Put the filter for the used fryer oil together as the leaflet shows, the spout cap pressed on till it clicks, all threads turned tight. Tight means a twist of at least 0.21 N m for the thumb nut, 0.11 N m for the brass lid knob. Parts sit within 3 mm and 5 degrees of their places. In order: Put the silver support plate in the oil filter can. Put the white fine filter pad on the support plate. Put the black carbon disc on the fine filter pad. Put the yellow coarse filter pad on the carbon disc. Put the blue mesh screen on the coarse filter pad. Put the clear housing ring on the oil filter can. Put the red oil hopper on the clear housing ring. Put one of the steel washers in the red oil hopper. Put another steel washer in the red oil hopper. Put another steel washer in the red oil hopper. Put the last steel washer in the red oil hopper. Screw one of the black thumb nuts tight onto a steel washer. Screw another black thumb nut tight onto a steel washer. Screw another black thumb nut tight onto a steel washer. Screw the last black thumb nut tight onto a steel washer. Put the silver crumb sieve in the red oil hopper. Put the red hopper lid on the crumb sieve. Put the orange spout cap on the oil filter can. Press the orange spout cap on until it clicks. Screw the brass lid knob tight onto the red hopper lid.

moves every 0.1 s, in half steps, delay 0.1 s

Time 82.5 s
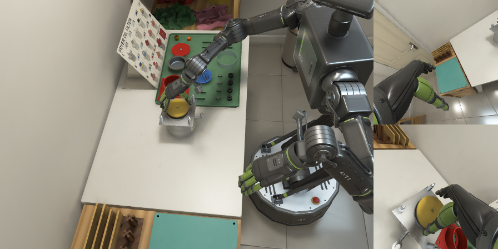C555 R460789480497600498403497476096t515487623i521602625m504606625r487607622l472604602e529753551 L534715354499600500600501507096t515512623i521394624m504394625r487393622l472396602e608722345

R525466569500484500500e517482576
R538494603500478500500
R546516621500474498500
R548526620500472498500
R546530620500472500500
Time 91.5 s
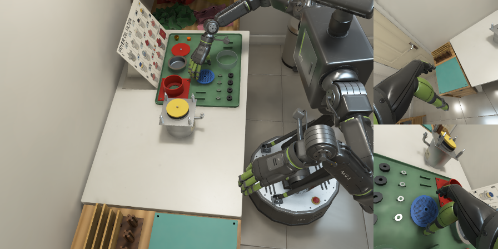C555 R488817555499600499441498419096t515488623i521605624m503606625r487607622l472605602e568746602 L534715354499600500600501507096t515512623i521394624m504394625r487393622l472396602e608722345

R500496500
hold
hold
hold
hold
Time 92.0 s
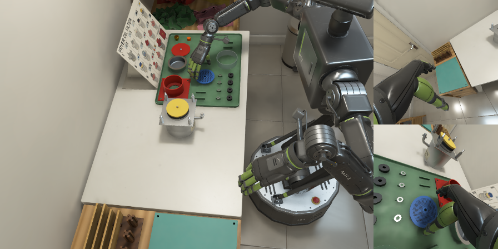C555 R487816555499600498441498419096t515488623i521605624m503606625r487607622l472605602e567746601 L534715354499600500600501507096t515512623i521394624m504394625r487393622l472396602e608722345

hold
hold
hold
hold
hold
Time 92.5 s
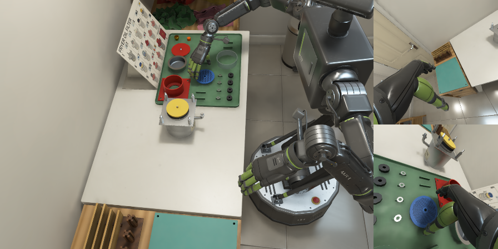C555 R488816555499600498441498419096t515488623i521605624m503606625r487607622l472605602e567746601 L534715354499600500600501507096t515512623i521394624m504394625r487393622l472396602e608722345

hold
hold
hold
hold
hold
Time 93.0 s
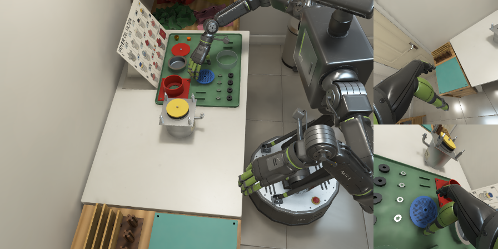C555 R488816554499600498441498419096t515488623i521605624m503606625r487607622l472605602e567746601 L534715354499600500600501507096t515512623i521394624m504394625r487393622l472396602e608722345

R509512498
R515526495
R517532496
R515532499
R508530500
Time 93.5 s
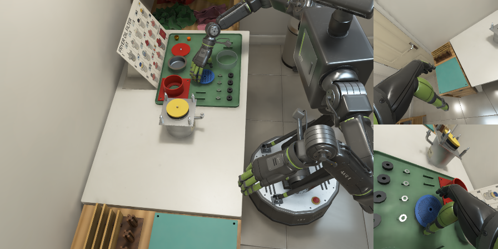C555 R490821554499600498441498419096t515488623i521605624m503606625r487607622l472605602e568747601 L534715354499600500600501507096t515512623i521394624m504394625r487393622l472396602e608722345

R504526501
R505518505
R506508508
hold
hold
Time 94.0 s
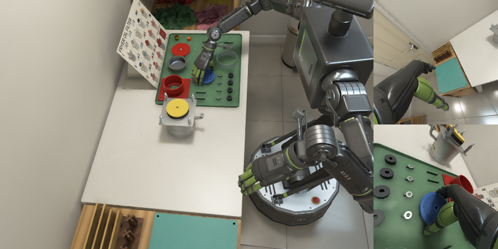C555 R491827554499600498441498419096t515488623i521606624m503606625r487607622l472605602e569750600 L534715354499600500600501507096t515512623i521394624m504394625r487393622l472396602e608722345

hold
Rt500509502i500490502m501495500r500495500l500497502
hold
Rt500508501i500492501m500495500r500495500l500497502
Rt500501501i500499501m500495500r500495500l500496502
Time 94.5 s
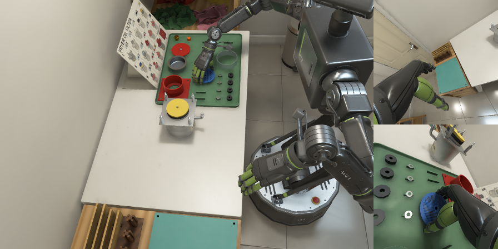C555 R491827555499600498441498419095t515491624i522601625m504602625r487602622l472602604e569750600 L534715354499600500600501507096t515512623i521394624m504394625r487393622l472396602e608722345

Rm500495500r500495500
Rt500506501i499495501m500501500r500494500l500495503
Rt500513502i499492501m500501500
Rt500517503i499491501m500499500
Rm500497500
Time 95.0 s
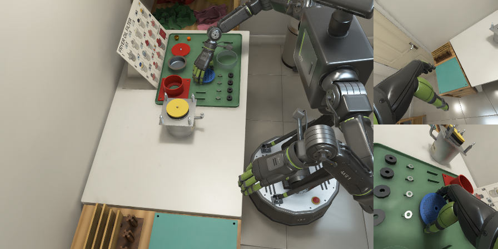C555 R491827555499600498441498419093t515492624i521600625m504601625r487596621l472595607e569750600 L534715354499600500600501507096t515512623i521394624m504394625r487393622l472396602e608722345

Rt500514502r500498500
Ri500491502
Rt499513502
hold
R502488500
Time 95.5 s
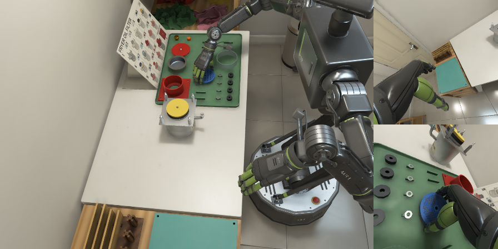C555 R491827555499600498441498419093t515493624i521601625m504601625r487596621l472594608e569750600 L534715354499600500600501507096t515512623i521394624m504394625r487393622l472396602e608722345

R502472500
R500450498e501470513
R498428491
R490412473
R479404448
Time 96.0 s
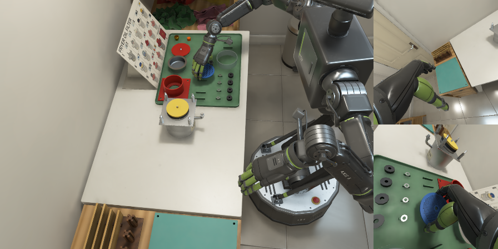C555 R491815553499600499441498419093t515493624i521600625m504601625r487596621l472594608e569744603 L534715354499600500600501507096t515512623i521394624m504394625r487393622l472396602e608722345

R470408425
R464422407
R458436396
R454446389r501497501
R453454384e417510434
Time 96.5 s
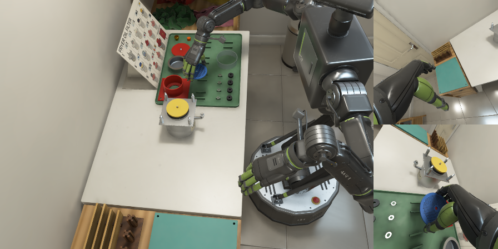C555 R481793529499600499441498419093t515493624i521600625m504601625r487596621l472594608e557744597 L534715354499600500600501507096t515512623i521394624m504394625r487393622l472396602e608722345

R453458384e417502425
R455458385
R455458385r500499500
R456466389
R458474396
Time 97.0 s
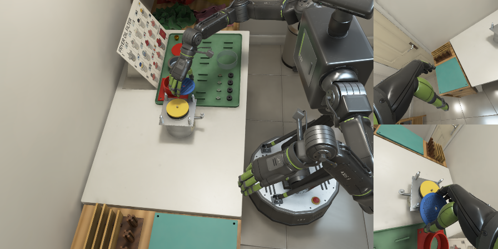C555 R468782497499600499441499419093t515493624i521600625m504601625r487596622l472594608e535745575 L534715354499600500600501507096t515512623i521394624m504394625r487393622l472396602e608722345

R468494417
R479520448500502502500
R491530477
R499520496
R501508502
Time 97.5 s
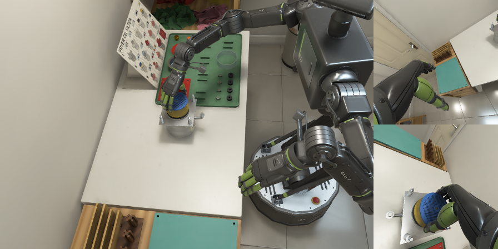C555 R461785480499600499441499419093t514493624i521600625m504601625r487597622l472594607e527745557 L534715354499600500600501507096t515512623i521394624m504394625r487393622l472396602e608722345

hold
hold
hold
hold
hold
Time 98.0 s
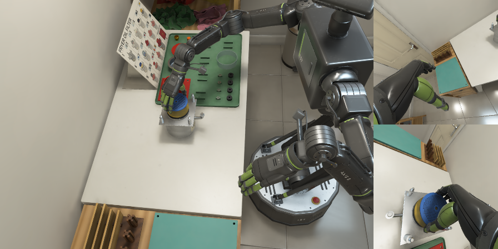C555 R461786480499600499441498419093t514493624i521600625m504601625r487597622l472594607e527746557 L534715354499600500600501507096t515512623i521394624m504394625r487393622l472396602e608722345

hold
hold
hold
R503498503
hold
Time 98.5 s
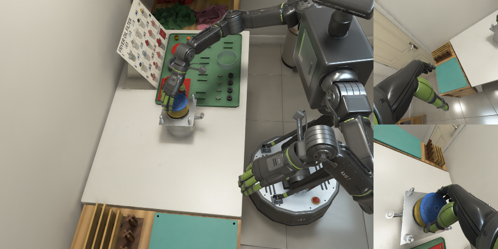C555 R461786481499600499441498419093t514493624i521600625m504601625r487597622l472594607e527746557 L534715354499600500600501507096t515512623i521394624m504394625r487393622l472396602e608722345

Rt501513502r500498500
hold
hold
hold
hold
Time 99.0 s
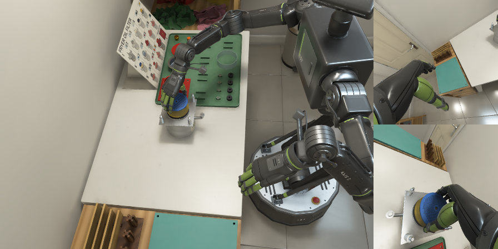C555 R461786481499600499441498419093t515493624i521601625m504601625r487596622l472594607e527746557 L534715354499600500600501507096t515512623i521394624m504394625r487393622l472396602e608722345

hold
hold
hold
R502510500
R500522498
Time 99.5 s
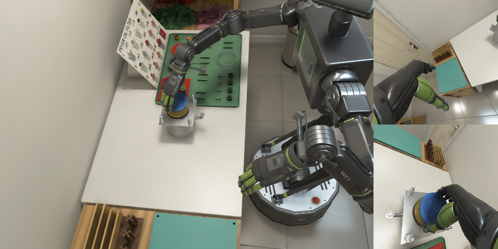C555 R461786481499600499441498419093t515493624i521601625m504601625r487596622l472594607e527746557 L534715354499600500600501507096t515512623i521394624m504394625r487393622l472396602e608722345

R500526498
R502522500
R503520503
R501514502
R501512502
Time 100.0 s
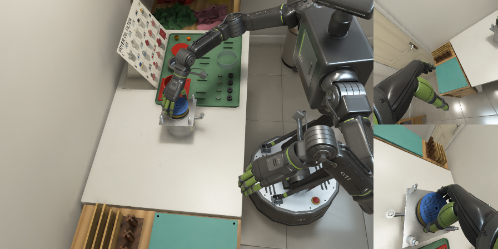C555 R461793480499600499441498419093t515493624i521601625m504601625r487596622l472594607e528749556 L534715354499600500600501507096t515512623i521394624m504394625r487393622l472396602e608722345

R502512500t499509502i500493501
Rt500503500i500498500m500499500r500499500l500501500
Rt500499500i500502500m500501500r500501500
Rt500498500i500501501m500503500r500504500l500503499
Rt500496499i500504499m500505500r500506500l500504498
